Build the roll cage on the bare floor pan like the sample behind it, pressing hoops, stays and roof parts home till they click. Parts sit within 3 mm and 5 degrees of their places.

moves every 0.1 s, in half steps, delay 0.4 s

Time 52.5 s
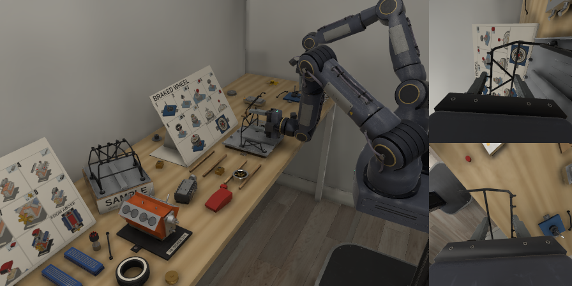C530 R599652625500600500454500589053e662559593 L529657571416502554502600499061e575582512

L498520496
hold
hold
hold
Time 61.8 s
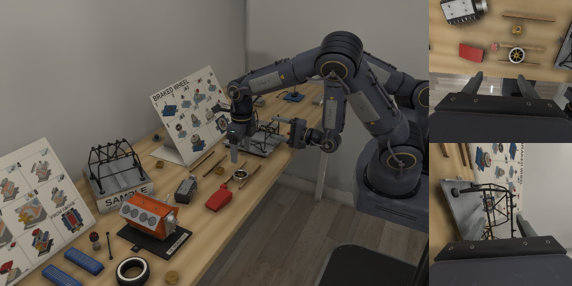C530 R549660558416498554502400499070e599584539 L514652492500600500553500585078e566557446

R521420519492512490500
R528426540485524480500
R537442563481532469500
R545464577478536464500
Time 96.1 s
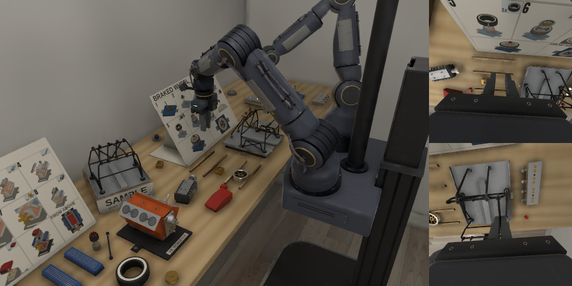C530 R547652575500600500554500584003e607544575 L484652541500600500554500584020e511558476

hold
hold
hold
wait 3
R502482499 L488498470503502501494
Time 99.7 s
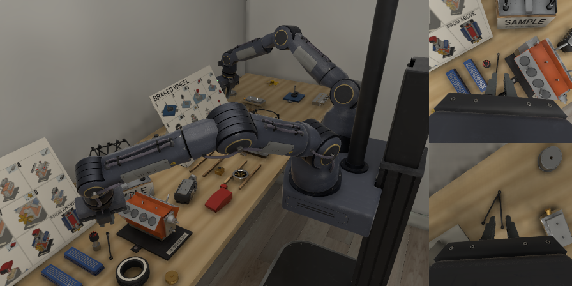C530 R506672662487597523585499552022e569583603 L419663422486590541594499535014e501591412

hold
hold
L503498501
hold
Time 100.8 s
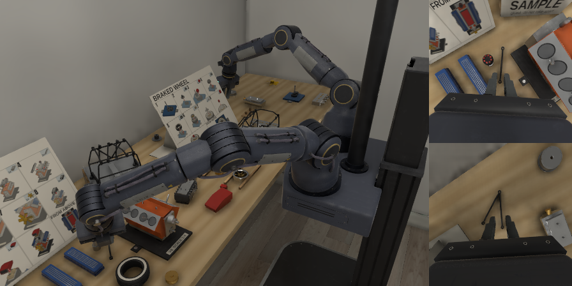C530 R506672662487597522585499552022e569583603 L417673421485590542594500534014e499595412

R500530506 L498526512
R496560512499502503500 L497552523498502501500
R495566513 L496558528
R496544510 L495538519
R500520504 L499520509
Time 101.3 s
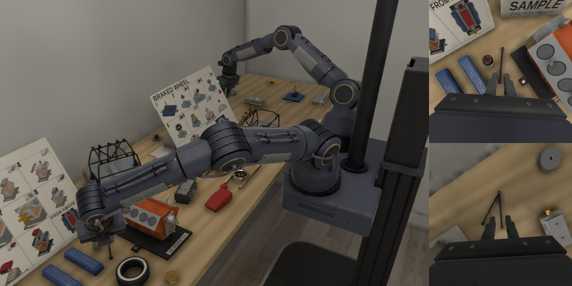C530 R506672663487597522585500552022e569583603 L417673422485590542594500534014e499595412

hold
R503500501
R503500501500500500478 L502498499500500500486
hold
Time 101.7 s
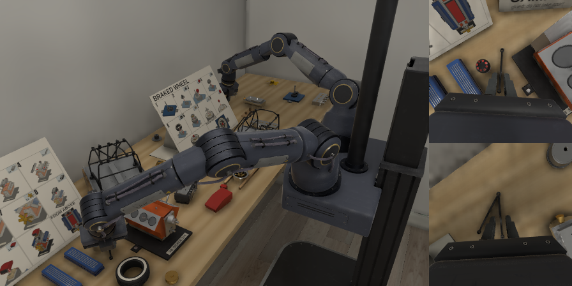C530 R505684665486597522586500552022e566592605 L416683426486590541594500533014e496600413

L503498501
hold
hold
hold
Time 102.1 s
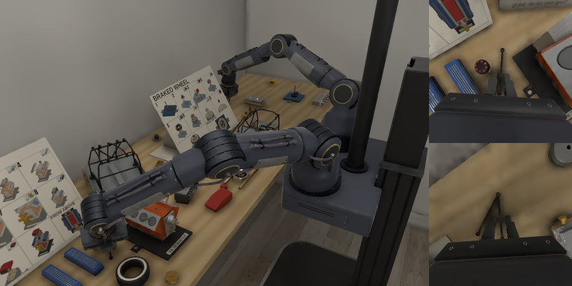C530 R505685665486597522586501552022e566593606 L416684426485590541594500533014e496600413

hold
hold
R505482496 L506482493
R506462493 L507462486
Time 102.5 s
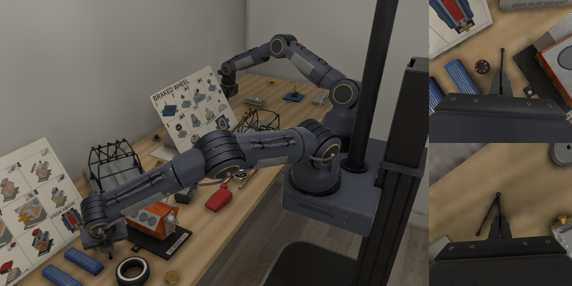C530 R505685665486597522586500552003e566593606 L416684427485590541594500533003e496600413

R506436493 L508432488
R508418492499498498500 L506410498
R513404484498490496500 L513394510500496500500
R520404470496478491500 L522394521500494500500
R530414448495468487500 L540406538500494500500
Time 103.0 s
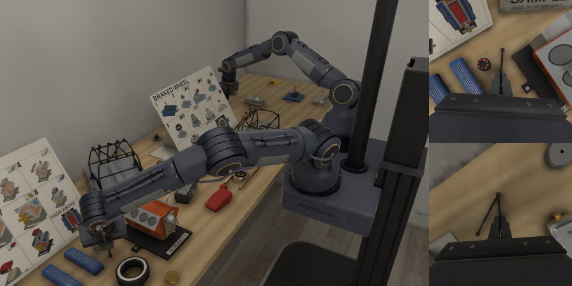C530 R506679664486596522586500552003e567589605 L417679425485590541594500533003e497598413

R539430432492462486500 L553422554500492500500
R548448417490458487500 L565442568499490498500
R553464409489456485500 L573460576499490498500e560424518
R555478403489454485500 L576476579500490500500
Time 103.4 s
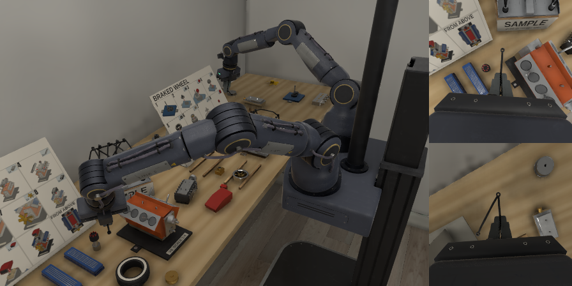C530 R508660660488597520580498561003e572578601 L420658427484590540593501536003e503585414

R552486402488456488500 L577486576500490500500
R554490402487458490500 L580488582499490498500
R553492409490464491500 L578490582499488498500
R542494428492474492500 L576490579500488500500
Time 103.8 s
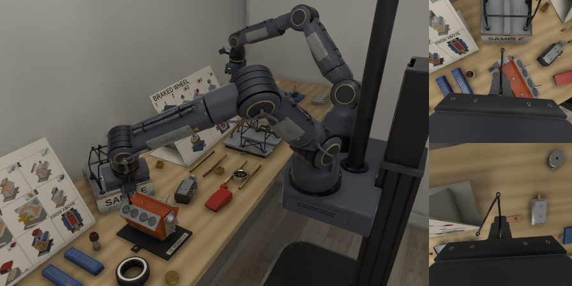C530 R518650642493599511557495582003e582564596 L433648442481590538590500543003e515566418

R530496446494484496500 L579490580502488499500
R516498472 L576490579501488497500
L578492582499486498500
L576492579500486500500
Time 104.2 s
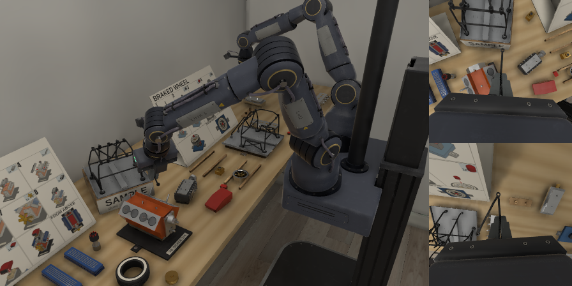C530 R529648622498600502531498595003e592555590 L449646459478591536586500551003e527554424

L579490580500486500500
R502498499500500500500 L578490578500486500500
R502498499 L577490581500486500500
L577490581502486499500
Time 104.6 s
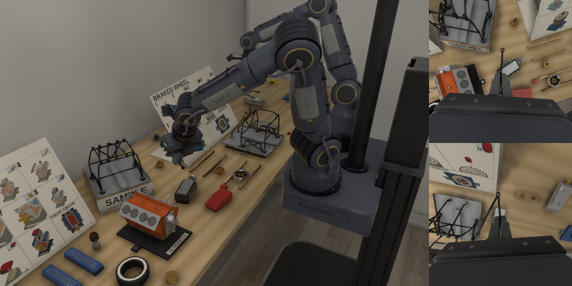C530 R531648617499600500527500596003e595553588 L465644476475591534581500559003e538547431

L577490581502486499500
L576492579502486499500
L577492581502486499500
L577492581502486499500
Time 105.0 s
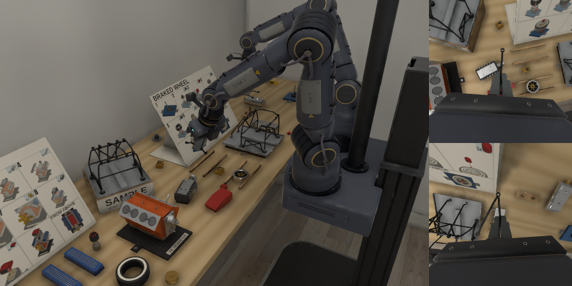C530 R531648617500600500527500596003e595553588 L481642493472591531574501567003e546543434

L577492581502486499500
L576492579502488499500e426516535
L576490579502488499500e420518553
L576490579503488501500
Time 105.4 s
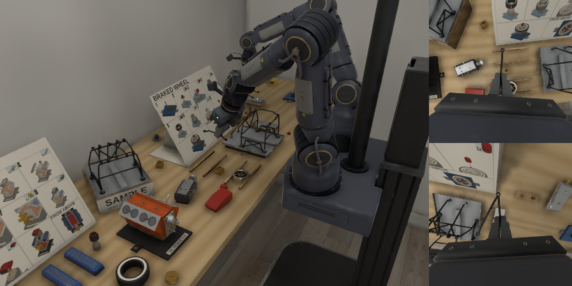C530 R531648617500600500527500596003e595553588 L500640512468591528567501574003e543544436

L579492580503488501500
L578496578502490499500
L576500579502492499500
L572516574500492500500
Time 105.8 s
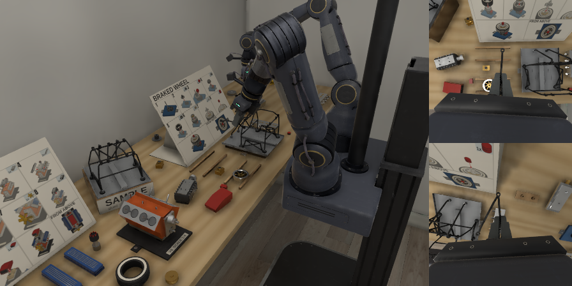C530 R531648617500600500527500596003e595553588 L513639527466590526561500579003e531546442

L563530563501494502500e489526613
L540540538
L514540512502500499500
L501530497
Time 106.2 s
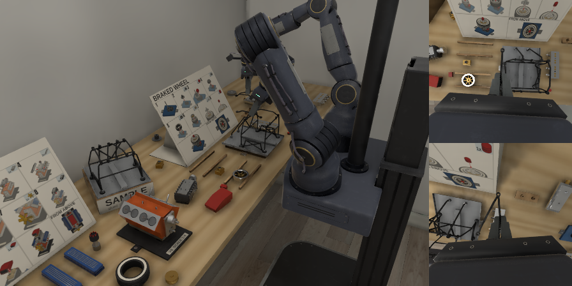C530 R531648617500600500527500596003e595553588 L529639544464590524555500583003e521549464

L500516496
hold
hold
hold
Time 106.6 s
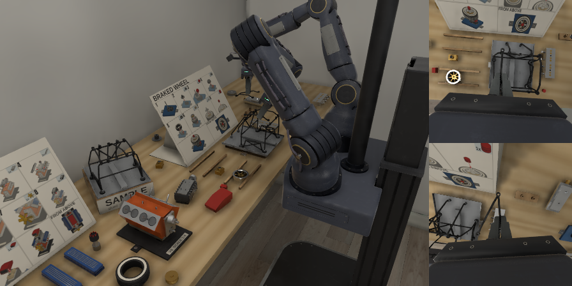C530 R531648618499600500527500596003e595553588 L536647551463590523553500585003e520554482

hold
hold
R498498496 L498500494
hold
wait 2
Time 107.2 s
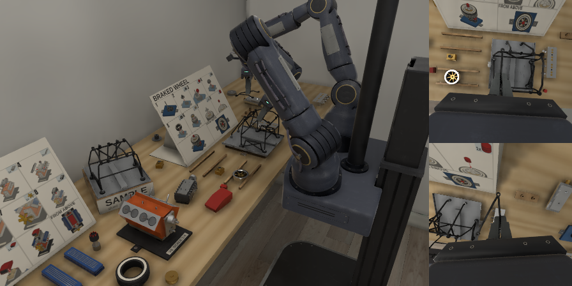C530 R531648617499600500527500596003e595553588 L536648551463590524554500584003e519554483

L500502500
L500506500
L502512499
L501516497
L499516498
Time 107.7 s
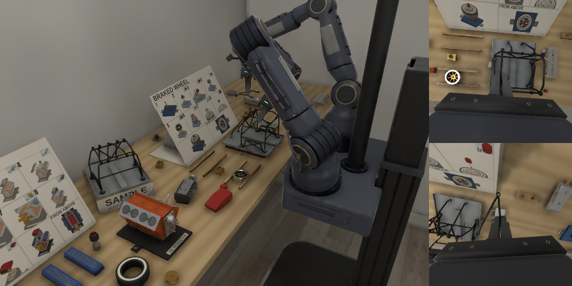C530 R531648617500600500527500596003e595553588 L536648551463590524554500584003e519554482

L499514498
L499516498
L499518498
hold
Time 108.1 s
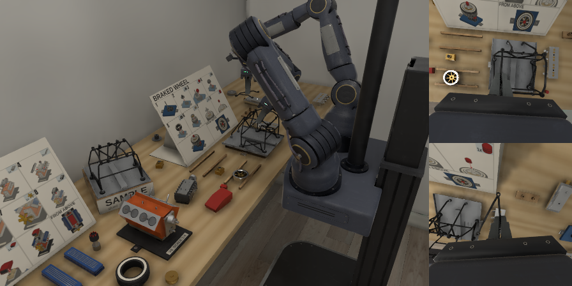C530 R531648617499600500527500596003e595553588 L536651551463590524554500584003e519555484

hold
L501506497500500500500
L500496496
L502494495
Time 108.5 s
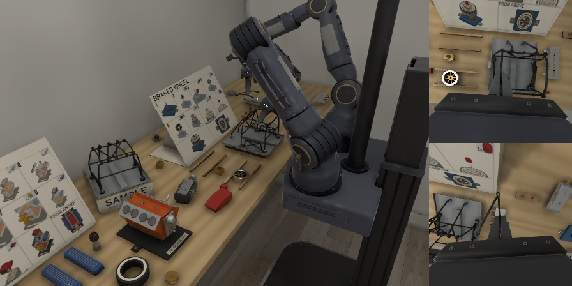C530 R531648617499600500527500596003e595553588 L535651551463590524554499584003e519555485

hold
hold
hold
hold
L503498497
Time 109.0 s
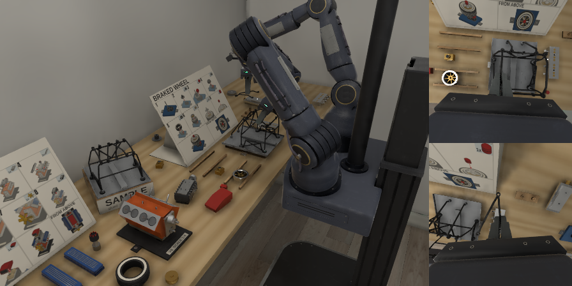C530 R531648618500600500527500596003e595553588 L535651551463590524554499584003e519555484

L501500497500500500515
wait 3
R501498497
hold
hold
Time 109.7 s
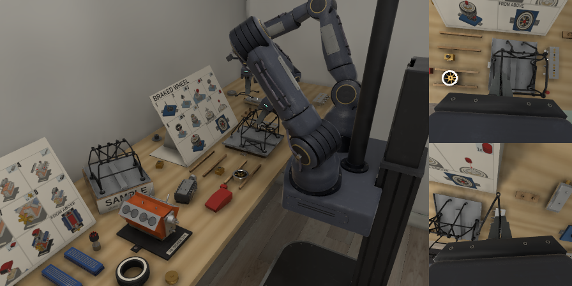C530 R531648617499600500527500596003e595553588 L535651551463590524554499584003e519555484

hold
R508492468502500504500 L508484494
R517486437502500506500 L512468486
R521478409505500511500 L502452473
R522478398504500514500 L482448462e503478429
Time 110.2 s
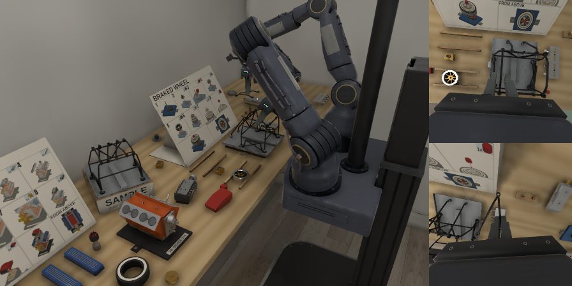C530 R531648617500600500527500596003e595553588 L535651551463590524554499584018e519555484

R523478395502500516500 L456462442e501480409
R523478395503500518500 L439480426500500500540e511480391
R524480392505500517500 L431490418500500500540e526480385
R524486392504500516500 L431494418500500500540e543482391
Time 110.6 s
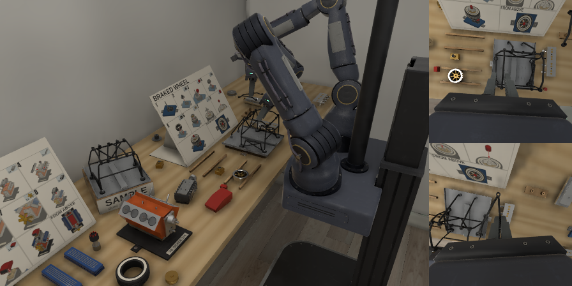C530 R534645603494600502527499596003e602548583 L536644547463590524554499584018e521552479

R525502399504500514500 L431494418500500500538e560484399
R521518415502500510500 L432496420e576484412
R514532446500500506500 L431496418
R505536481 L432496420
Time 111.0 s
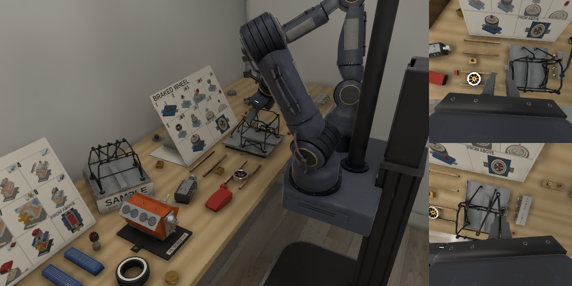C530 R539641581481598506527500596003e616543575 L523640532463590525554499584029e523548457

R501528497 L432496420
R500516500 L432496420
R502506499 L433494417
R503502501 L434494419
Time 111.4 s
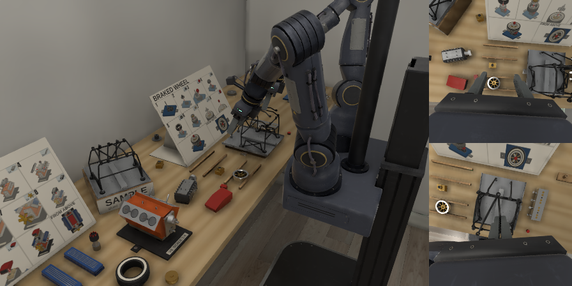C530 R543645566475596507527500596003e620542572 L508639515463590525554499584060e539544438

L435496421
L435496421
L447496435
L464496456
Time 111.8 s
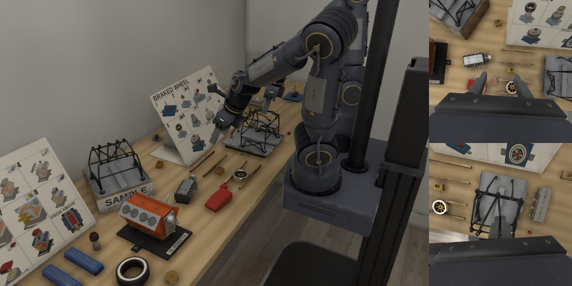C530 R542649566475597507527500596003e617542572 L494639498464590525554498584060e555542434

R502498499 L482498477
hold
hold
hold
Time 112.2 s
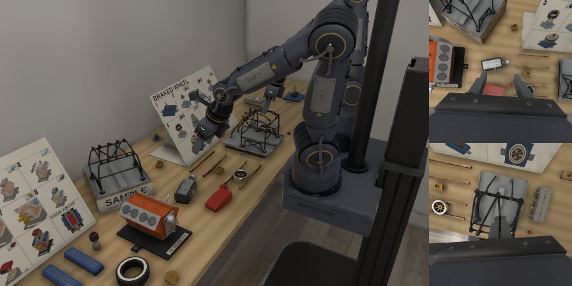C530 R542649566475597507527500596003e617542572 L481638484463590525554498584060e557542434

hold
hold
R503500501 L503498503
hold
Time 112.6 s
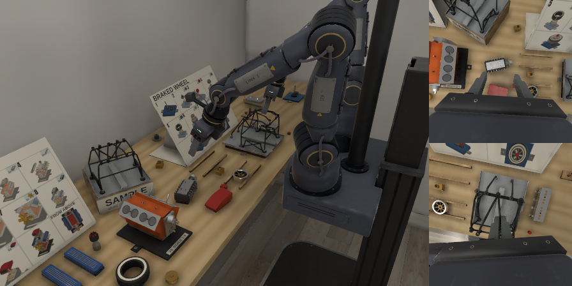C530 R542649566475597507527500596003e617542572 L479638482463590525554499584060e557542434

R503500501
hold
hold
R502502499498500501500
R502506499
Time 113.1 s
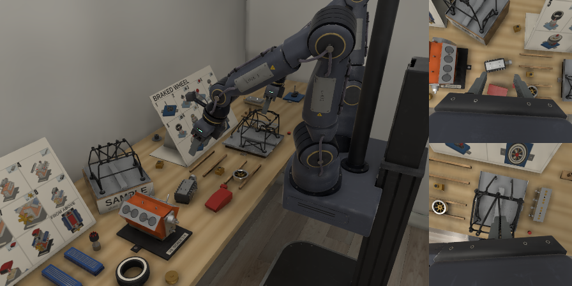C530 R542649567475597507527500596003e617542572 L480638483463590525554499584060e557542434

R502512499
R502516499
R502516499
R500514500
R500516500 L502500499
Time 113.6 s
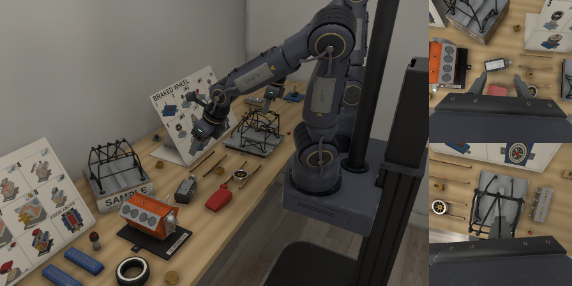C530 R543650567475597506528501596003e617542572 L480638483463590525554499584060e557542434

R500518500
hold
hold
R502506499
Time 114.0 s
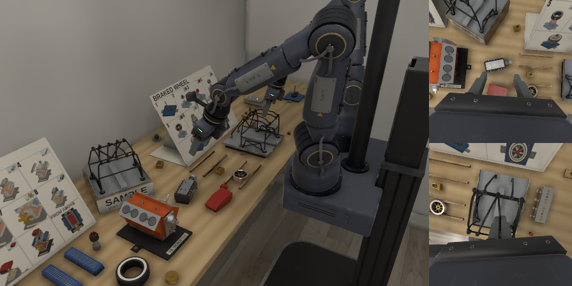C530 R543652567474596506527501596003e615542573 L480638482463590525554499584060e557542434

R502496499500500500500
R502494499
hold
hold
hold
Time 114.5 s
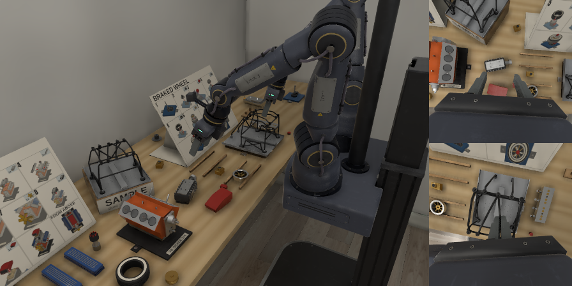C530 R543652567474596507528501596003e615542573 L480638482463590525554499584060e556542434

R502496499
R502498499500500500515
R502500499
hold
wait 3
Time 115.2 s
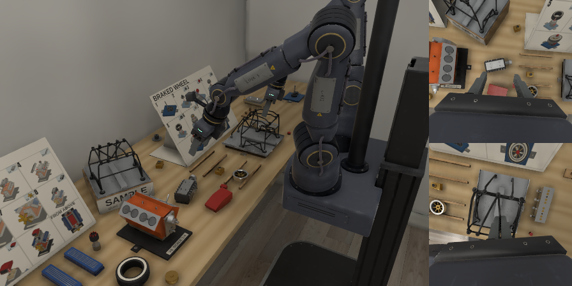C530 R543652567474596507527501596003e615542573 L480638483463590525554499584060e557542434

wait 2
R506482498
R511464500
R518450516
R522448538500500500540
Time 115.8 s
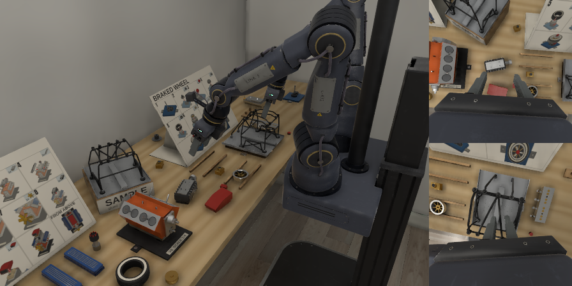C530 R543652567474596507527501596018e615542573 L480638482463590525554499584060e557542434

R528460566500500500540
R533480588500500500540
R538490601500500500540
R539494603500500500540
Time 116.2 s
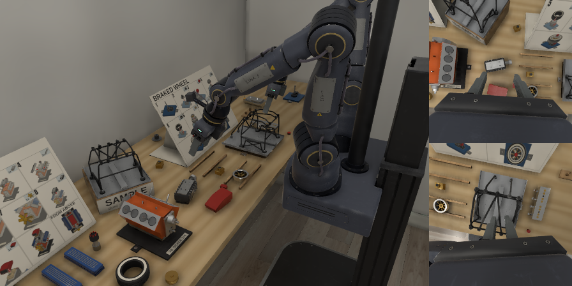C530 R545646568474596507527501596018e622542572 L480638482463590525554499584060e557542434

R537496599500500500527
R536498598
R530498576
R521498556
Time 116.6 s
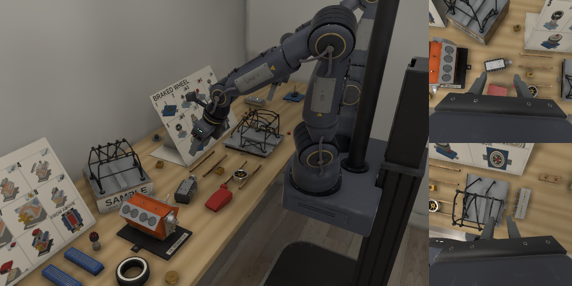C530 R551640585474596506527501596033e632543569 L480638483463590525554499584060e557542434

R512498528
hold
hold
hold
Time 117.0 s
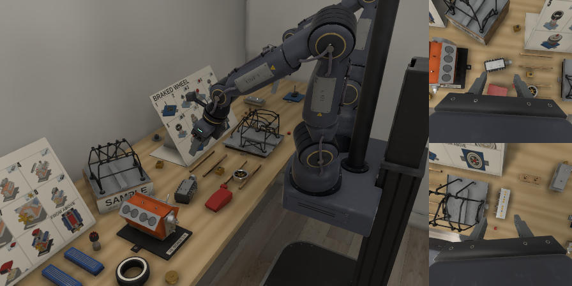C530 R558639605474596506527502596060e633543569 L480638483463590525554499584060e557542434

hold
hold
hold
R499500498
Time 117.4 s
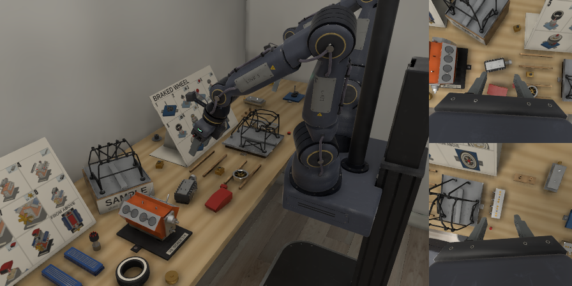C530 R559639608474596506527501596060e632543569 L480638483463590525554499584060e557542434

hold
hold
hold
hold
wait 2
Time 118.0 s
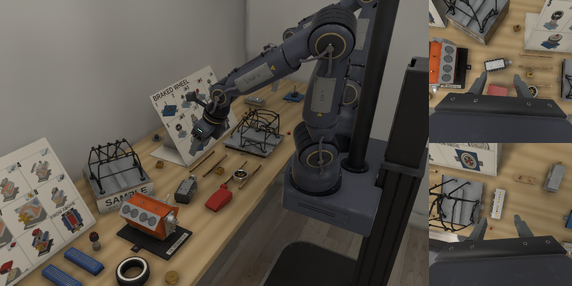C530 R559639608474596506527501596060e632543569 L480638483463590525554499584060e557542434

hold
hold
hold
hold
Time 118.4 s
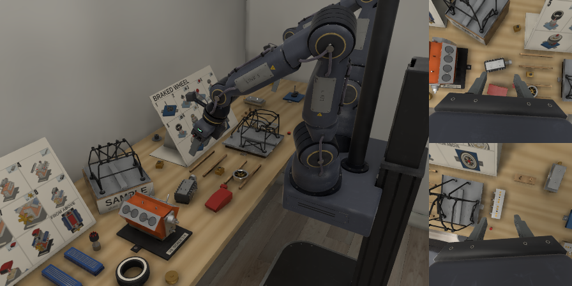C530 R559639608474596506527501596060e632543569 L480638483463590525554499584060e557542434

hold
hold
hold
hold
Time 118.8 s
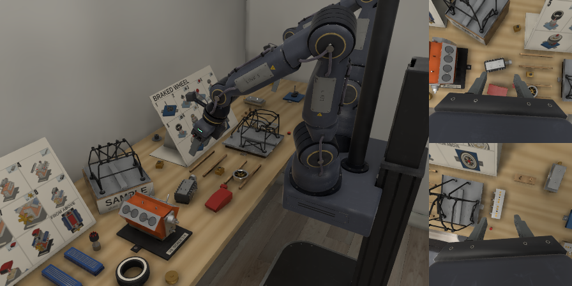C530 R559639608474596506527501596060e632543569 L480638483463590525554499584060e557542434

done
